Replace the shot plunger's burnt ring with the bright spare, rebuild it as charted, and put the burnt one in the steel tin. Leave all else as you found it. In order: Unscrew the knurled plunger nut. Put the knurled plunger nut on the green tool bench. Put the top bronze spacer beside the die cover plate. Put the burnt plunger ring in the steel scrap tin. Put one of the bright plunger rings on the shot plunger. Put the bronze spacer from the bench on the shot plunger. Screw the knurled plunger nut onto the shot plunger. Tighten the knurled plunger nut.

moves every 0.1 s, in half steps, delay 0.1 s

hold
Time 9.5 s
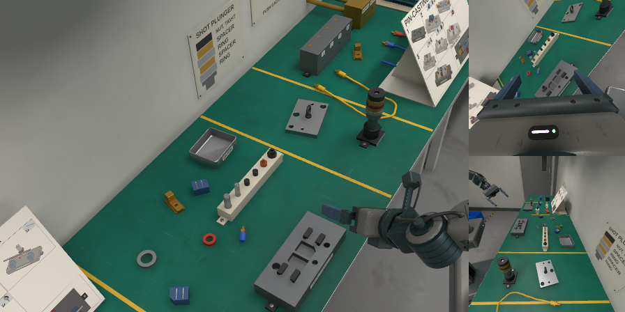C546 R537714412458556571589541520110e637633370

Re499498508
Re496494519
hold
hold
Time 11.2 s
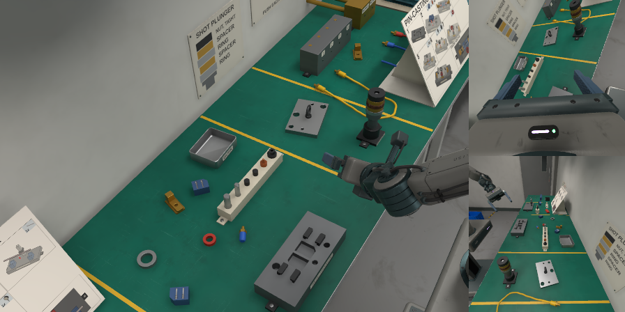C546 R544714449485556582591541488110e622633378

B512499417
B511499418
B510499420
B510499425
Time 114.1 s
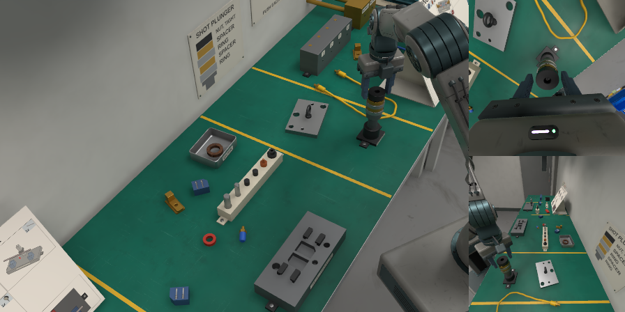C546 R576742533500600500594500535058e581646453

R502500500500388502500
R500500500500384502500
R500500500502384500500
R500498500502384500500
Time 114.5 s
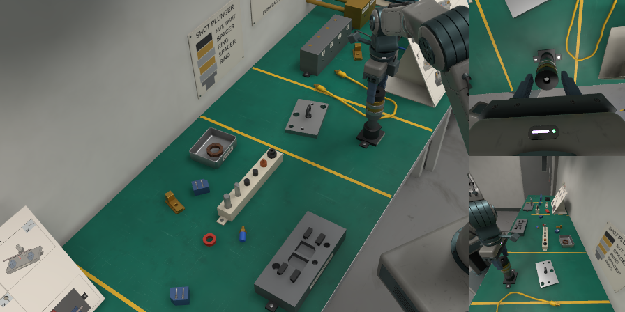C546 R576742533500600500530500595058e587644455

R500500500500384500500
R500498500500386500500
R500500500502386500500
R500500498502384500500
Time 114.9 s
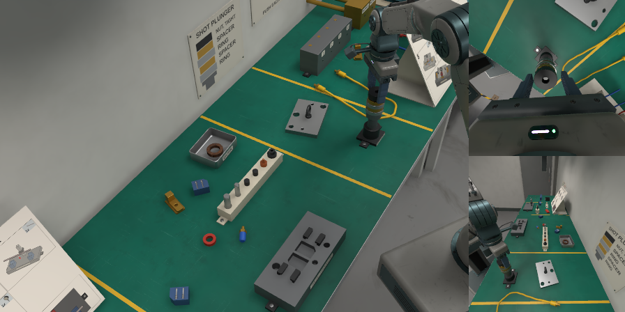C546 R576742533500600500459500591058e593643456

R502500500500384500500
R500500500500386500500
R500500500500386500500
R500500500502386500500
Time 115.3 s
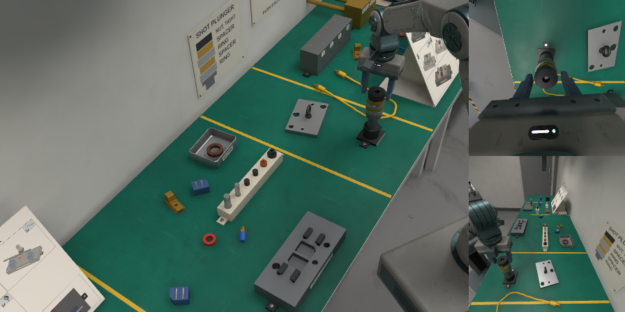C546 R576742533500600500405500530058e598642458

R500500500502384500500
R500500500500384500500
R500498500500384500500
R500500500500386500500
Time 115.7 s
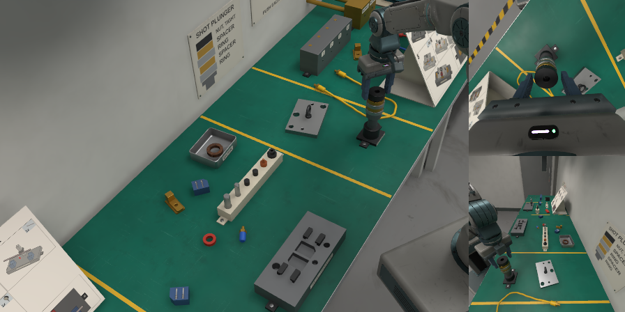C546 R576742533500600500419500441058e603642460

R502500500502386500500
R500500500502386500500
R500500500500384500500
R500500500500384498500
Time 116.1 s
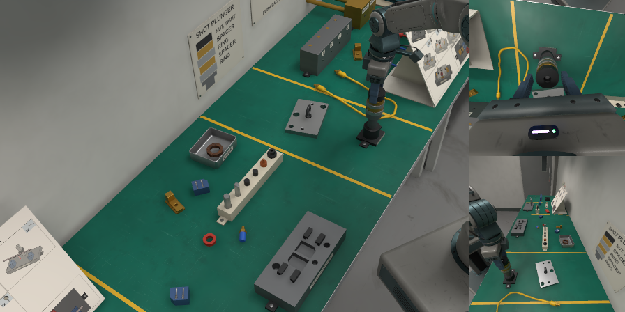C546 R576742533500600500479500402058e607642461

R502500500502384500500
R500500500502386500500
R500500500500386500500
R500500500500386500500
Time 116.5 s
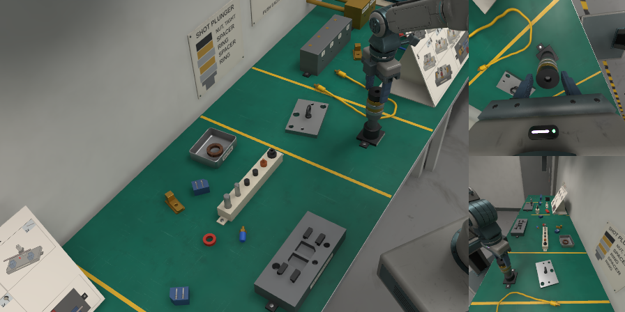C546 R576742533500600500558500419058e611642463

R500500500500384500500
R500500500502384500500
R500500500500386500500
R502500500500390500500
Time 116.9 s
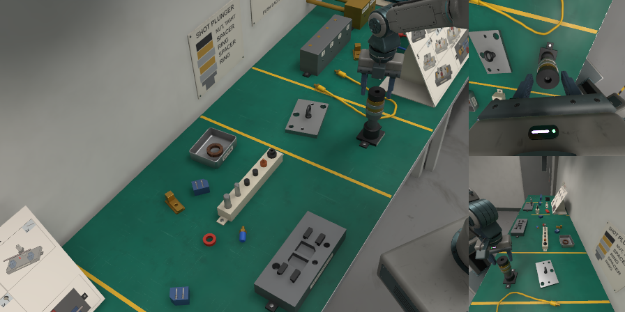C546 R576742533500600500600500499058e616643465

R502500500500410500500
R500500498500434500500e525508511
R498502498500448500500e547518525
R500500500500466500500e549518527
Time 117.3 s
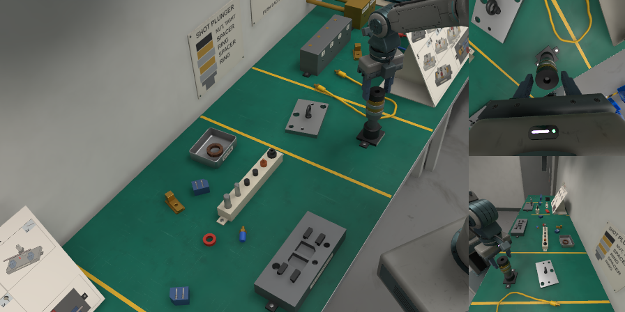C546 R576742533500600500588500547058e623645469

R502498502500486500500
hold
hold
R502502502500522502460e508504503
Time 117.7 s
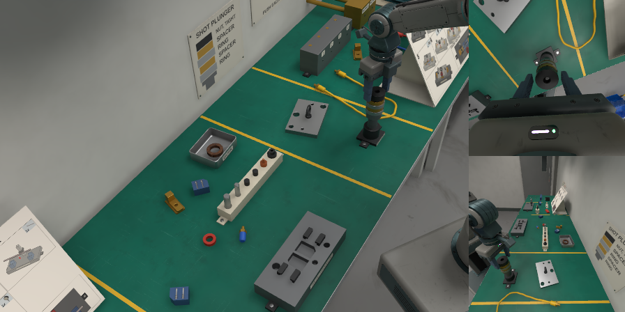C546 R576742533500600500582500557058e626647470

R502500500500548502460
R500500500500580500460e489496495
R498500498500602500500
R500500500500612500500
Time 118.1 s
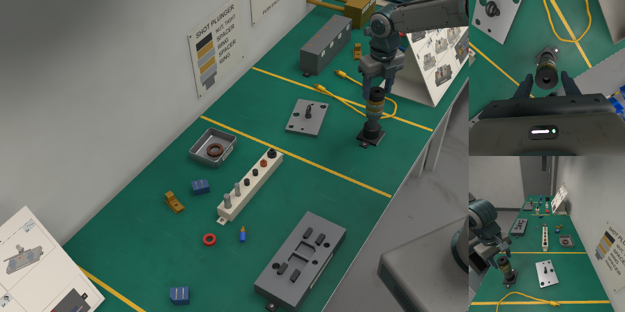C546 R577742533500600500600500508045e625646469

R498500500500614500460e462488482
R498500500500616500490
R498500500498616500490
R498500500498616500490
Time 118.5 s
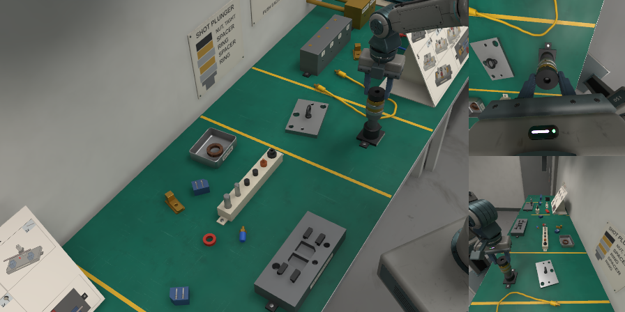C546 R577742533500600500580500439045e618644466

R496500500500614500500
R496500500500614500500
R496500502500616500500
R496500502500616502500
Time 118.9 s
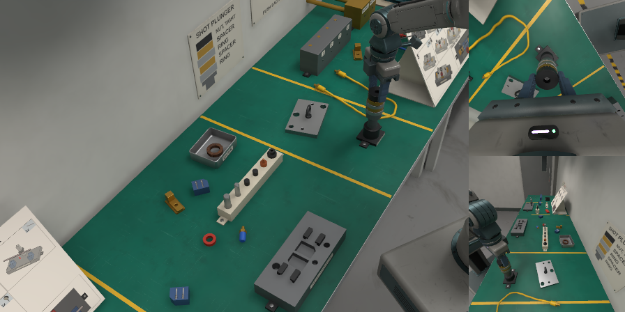C546 R577742533500600500509500400045e613642463

R496500502500616502500
R496500504498616502500
R494500505498614502500
R494500505500614502500
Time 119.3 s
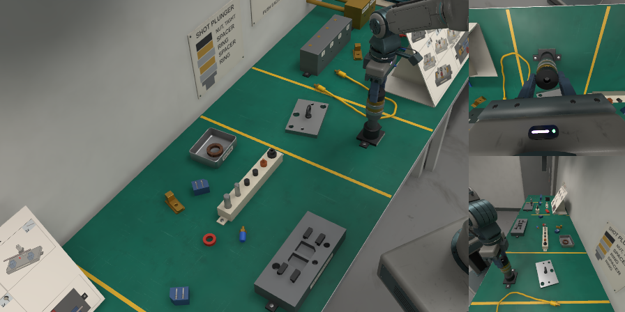C546 R577742533501600500432501427045e608642461

R496500504500616502500
R496500504500616502500
R497500506500616502500
R497500506500616502500
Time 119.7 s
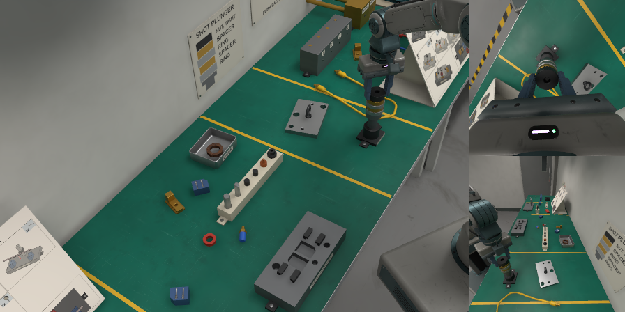C546 R577743532501600500400501501045e603642460

R497500506500616502500
R499500506500614502500
R499500506500614502500
R498500504500616502500
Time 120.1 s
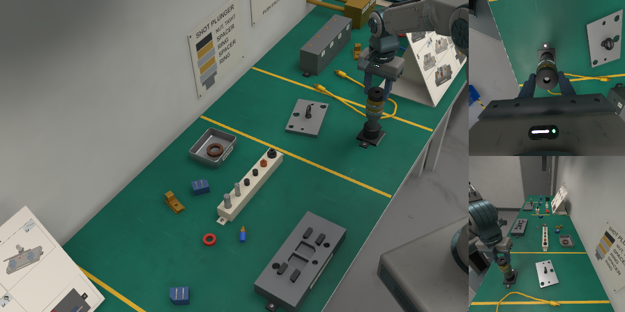C546 R576743532501600500433501575045e599642458

R498500504500616502500
R498500504500616502500
R500500504500614502500
R500500504500614502500
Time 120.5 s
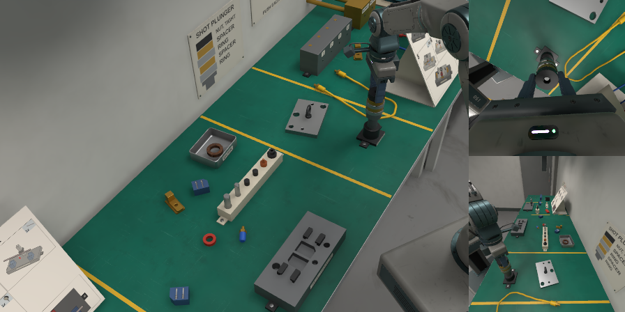C546 R576743533500600500511500599045e594643457

R500500504500616500500
R500500502500616500500
R500500502500612500500
R498500502500590502500
